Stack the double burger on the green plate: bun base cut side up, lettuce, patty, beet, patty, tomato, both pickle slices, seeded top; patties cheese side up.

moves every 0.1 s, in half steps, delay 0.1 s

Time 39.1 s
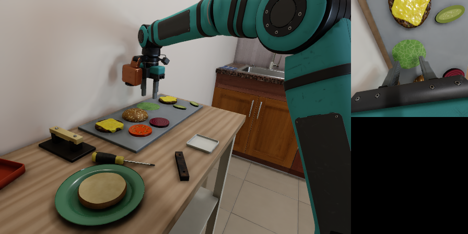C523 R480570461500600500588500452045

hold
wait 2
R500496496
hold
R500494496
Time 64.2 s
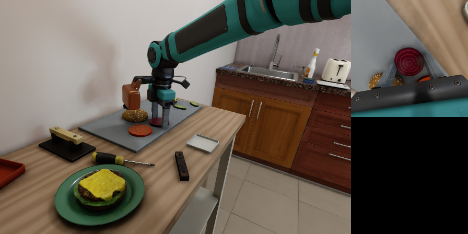C523 R494580420500600500552500414063

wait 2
R501492498
R501484498
R501472498
R502458496
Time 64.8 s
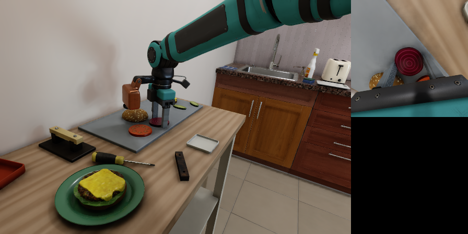C523 R494579420500600500552500414062

R502450496
R502446496
R499458497
hold
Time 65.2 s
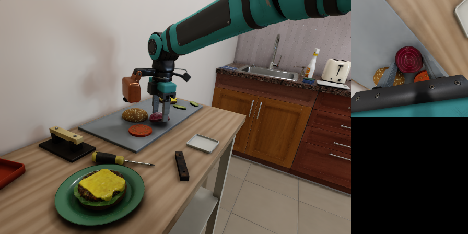C523 R494572420500600500552500414062

hold
hold
hold
R499484488
R496472478
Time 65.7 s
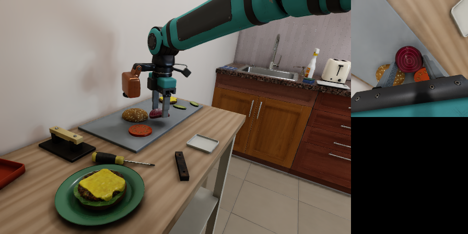C523 R494570420500600500552500414062

R489464451
R482466427
R476472397
R469478375
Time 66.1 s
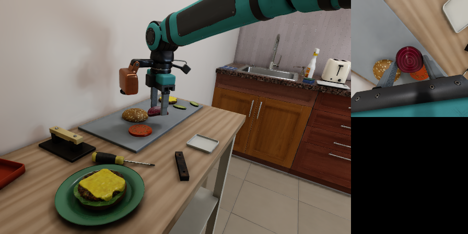C523 R492565412500600500552500414062

R467484362
R465490357
R464492354
R462494353
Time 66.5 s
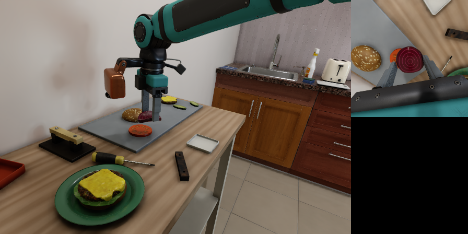C523 R486563391500600501552500414062

R463494352
R463496352
R465496352
R463498356
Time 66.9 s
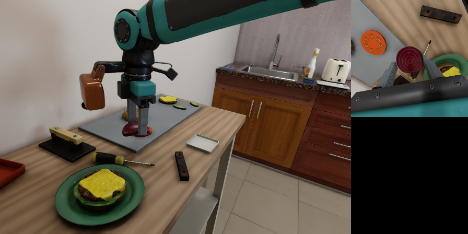C523 R480563368500600501552500414062

R466500364
R469502375
R472508390
R477512406
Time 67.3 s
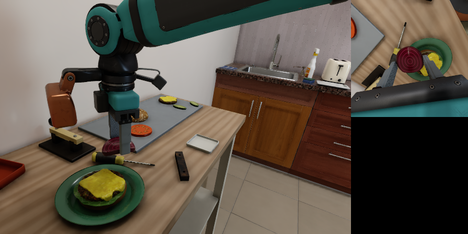C523 R474563344500600501552501414062

R482520427
R487524448
R493520467
hold
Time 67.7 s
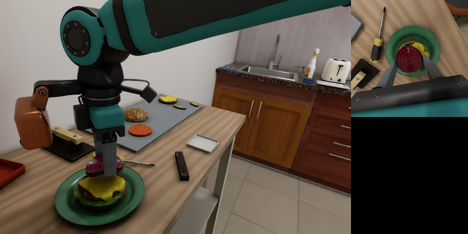C523 R472567335500600501552500414062

hold
hold
hold
hold
hold
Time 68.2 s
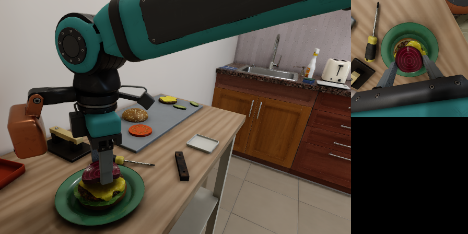C523 R471568334500600500552500414062

R502498501
hold
R504498502
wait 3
R500510500
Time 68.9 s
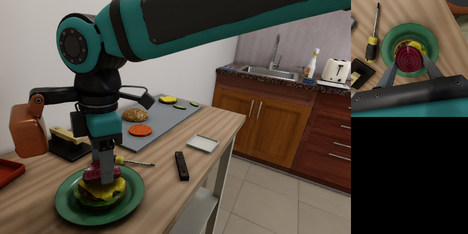C523 R472568334500600500552500414062

R500520500
R500526500
R501524498500500500521
R503516499
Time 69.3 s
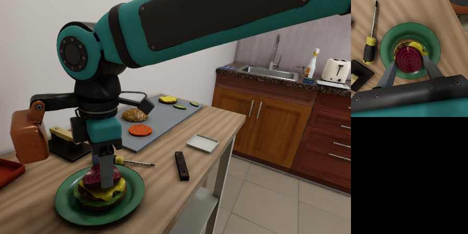C523 R471571334500600500552500414064

hold
hold
hold
hold
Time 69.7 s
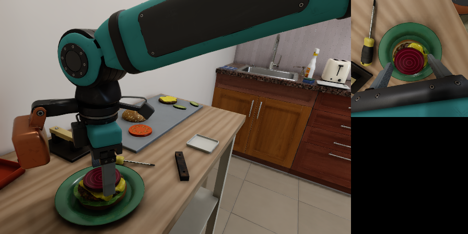C523 R471573334500600500552500414083

R501480503500498500500
R503462511500496500500
R507452533500494500500
R514454559500492500503
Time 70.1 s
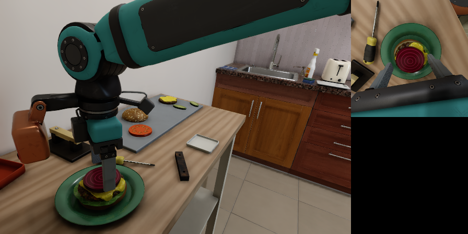C523 R472568336500600500553500415083

R520464594500490500500
R525472620500490500506
R527482637500490500500
R531490643502490501503
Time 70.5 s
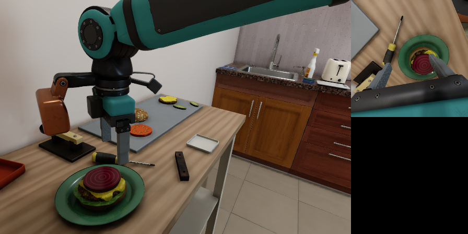C523 R475564353500600499558500418090

R532496646502488501500
R532498648502488501504
R532498648503488499500
R531498647501490498504
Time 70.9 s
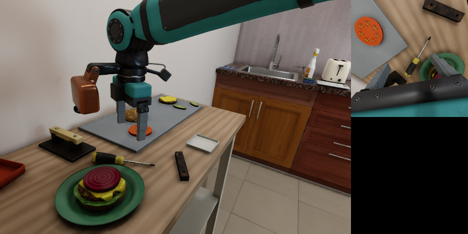C523 R479563376499600499563500422097

R531500647501490498500
R531500647501490498500
R531498647503490499500
R531498647503490499500
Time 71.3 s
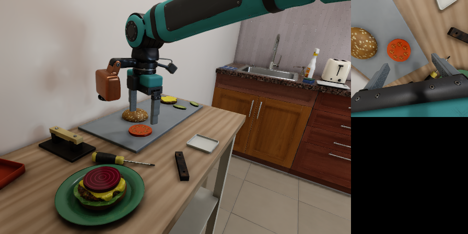C523 R484563400500600499567499426101

R531500647502488501500
R531500647502488501500
R531498647502488501500
R532498646503490499500
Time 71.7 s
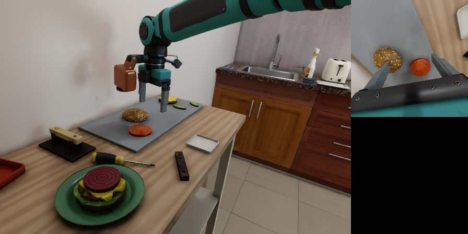C523 R488564424499600499572500430101

R530498645503490499500
R530500645501490498500
R529500647501490498500
R530500645501490498500
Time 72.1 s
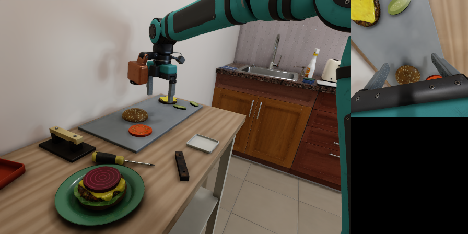C523 R493564447500600499576500435101

R529500642502490501500
R528502635502490501500
R527504621502488501500
R522508604503488499500
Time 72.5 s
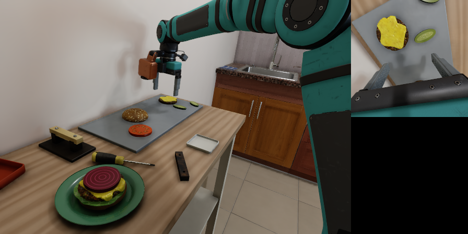C523 R497565470500600499579500439101

R518514582
R513518561503494499500
R510514537500496500500
hold
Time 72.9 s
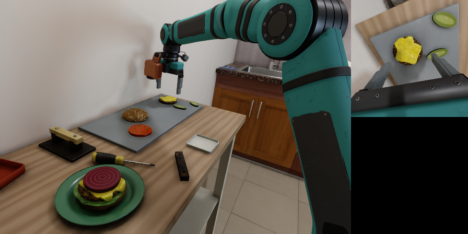C523 R500567481500600500582500443101

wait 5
R499496497
hold
R500496496
hold
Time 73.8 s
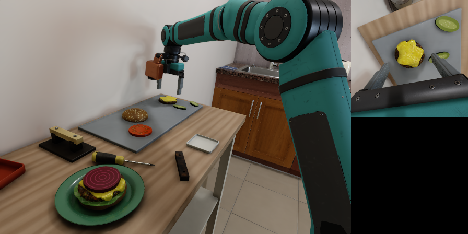C523 R500568482500600500582500443101

hold
hold
R499514497
R499532497
R499548497
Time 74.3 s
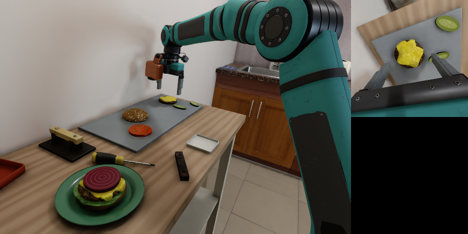C523 R500570482500600500582500443101

R501552498
R501544498
R501534498
R501520498
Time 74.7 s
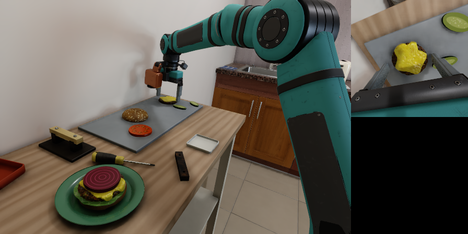C523 R499578482500600500582500443101

hold
hold
R502498496502500501463
hold
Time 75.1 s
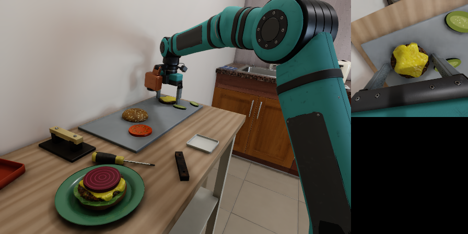C523 R499579482500600500582500443100

hold
R501496498500500500500
hold
hold
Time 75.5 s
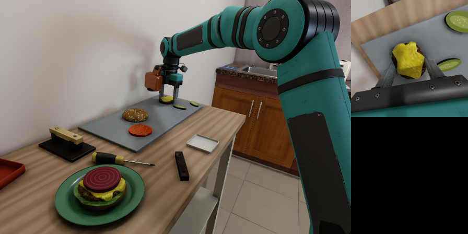C523 R499579482500600500582500443065

R501496498500500500490
R501498498500500500490
R501498498500500500490
R502498496500500500490
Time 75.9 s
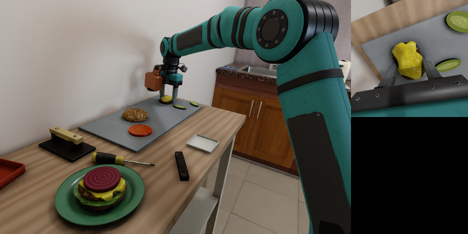C523 R499579482500600500582500443054

R502498496500500500490
hold
R501498498500500500493
R501496498
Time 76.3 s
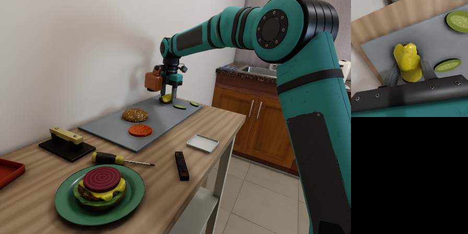C523 R500580482500600500582500443041

R501494498500500500507
R501486498
R501480498
R501468498
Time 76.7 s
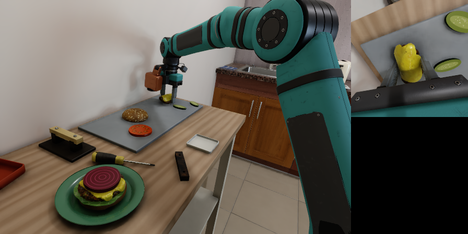C523 R499579482500600500582500443049

R501458498
R501448498
R499448497
R500462496
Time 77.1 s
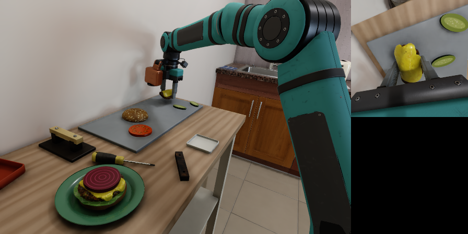C523 R499572482500600500582500443049

R501476498
hold
hold
hold
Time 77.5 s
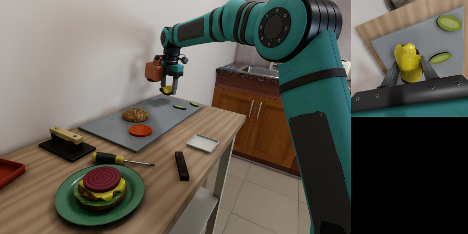C523 R499570482500600500582500443049

hold
R499488486
R496480469
R490474443
R487476418
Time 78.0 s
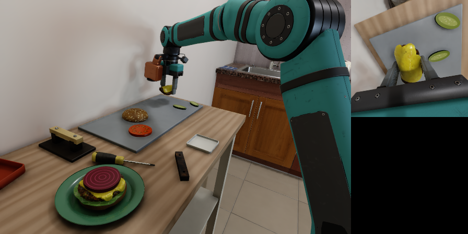C523 R499568478500600500582500443049

R480478392
R477484372
R475486360
R474490353
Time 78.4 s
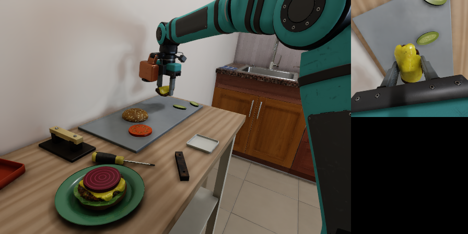C523 R495566460500600500582500443049

R473492350
R473492350
R475492351
R473492350
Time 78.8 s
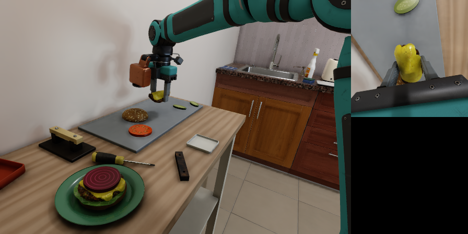C523 R491565436500600500582500443049

R473492350
R473492350
R475492351
R473492350
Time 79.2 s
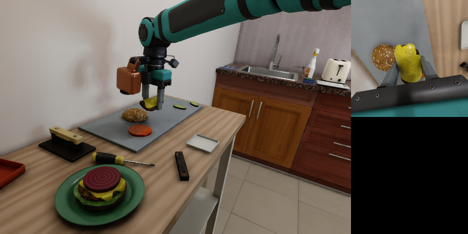C523 R486564413500600500582500443049

R473492350
R473492350
R473494350
R473494350
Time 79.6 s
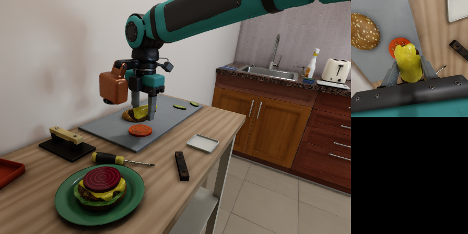C523 R482564389500600500582500443049

R473494350
R475492351
R474494353
R475494355
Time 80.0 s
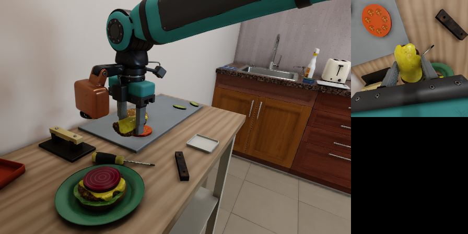C523 R477563366500600500582500443049

R475496363
R477500372
R479504389
R483510405
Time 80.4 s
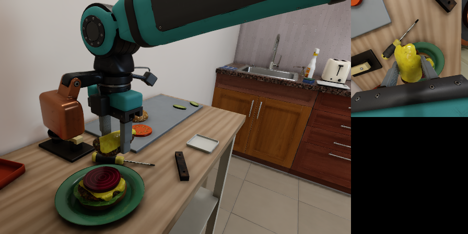C523 R473563345500600500582500443049

R487516425
R491522445
R495518466
hold
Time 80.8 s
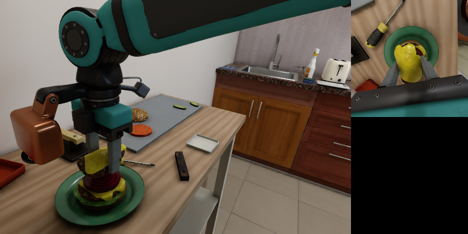C523 R471567335500600500582500443049

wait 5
R502498501
hold
hold
R502506501
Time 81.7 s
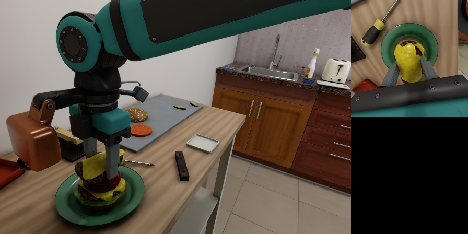C523 R471567334500600500582500443049

R502512501
R502518501
R502516501500500500540
R503512499500500500540
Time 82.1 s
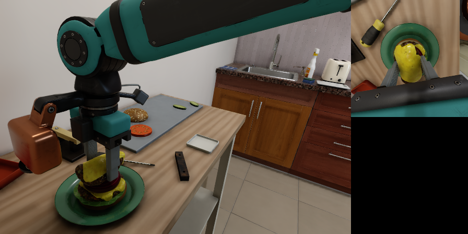C523 R471570334500600500582500443050

R501504498502500501538
R501500498
hold
R502498501500500500500
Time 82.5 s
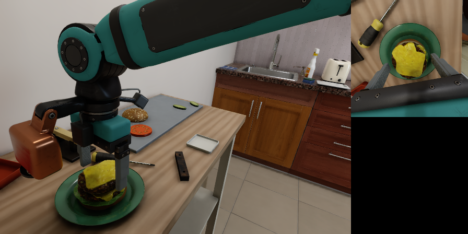C523 R471571334500600500582500443098

hold
hold
R501498498
hold
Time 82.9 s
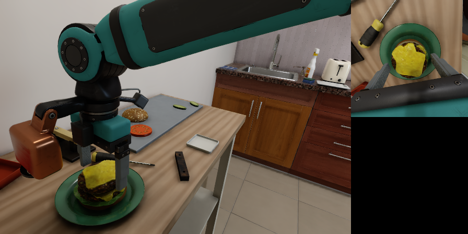C523 R471571334500600500582500443098

hold
R503480499
R503464504
R504448518500498500500
R507446538500498500496
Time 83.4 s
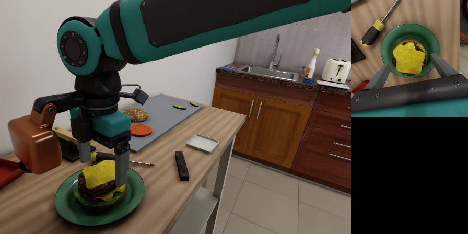C523 R471567335500600500582500443098

R509454568500498500500
R513468595500498500496
R517482618
R519494630500498500500
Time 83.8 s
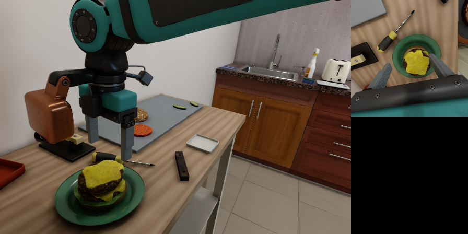C523 R473561348500600500583500444090

R520502637
R521506640502498501500
R522510643503496499500
R522512643
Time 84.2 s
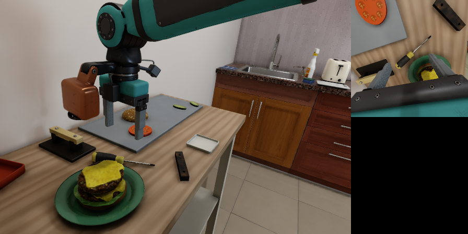C523 R476562370499600499584500445090

R520516637
R519518627
R517520613502498501500
R515522596
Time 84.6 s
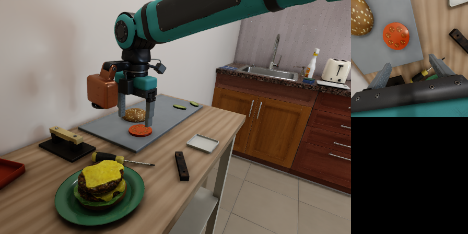C523 R479565391500600500584500446090

R511526574
R509528552501498498500
R505522530
hold
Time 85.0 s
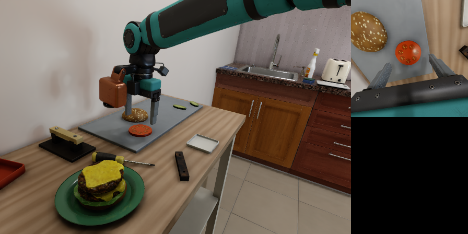C523 R480569402500600500585500447090

hold
hold
hold
R502512496
R502528496
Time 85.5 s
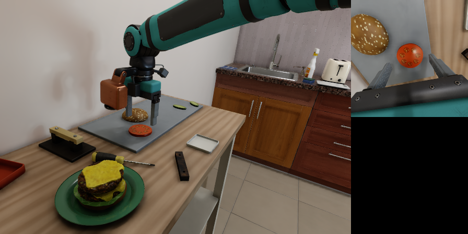C523 R480570402500600500585500447090

R502542496
R502546496
R499538497
R501530498
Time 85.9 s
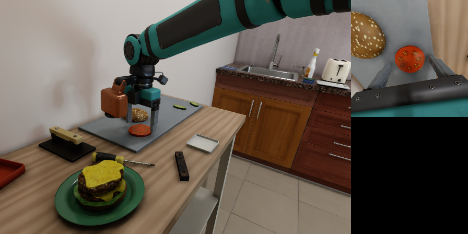C523 R480577402500600500585500447090

R501518498
hold
hold
R501498498502500501477
